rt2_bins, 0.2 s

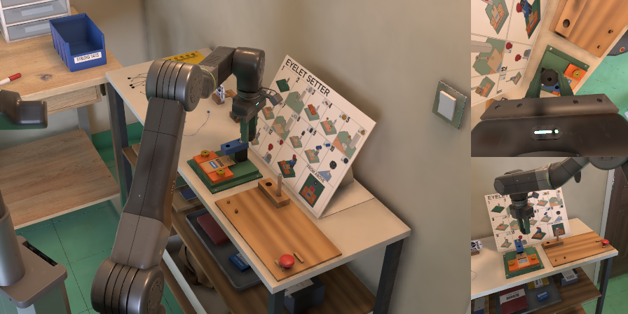R 685 166 136, 0 0 -100, -99 -12 0, 32. Base. Camera -492 -709 1136, 63 50 -59, 62 -79 0

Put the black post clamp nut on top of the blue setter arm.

0 137 150 123 127 128 127 206 128 128 128
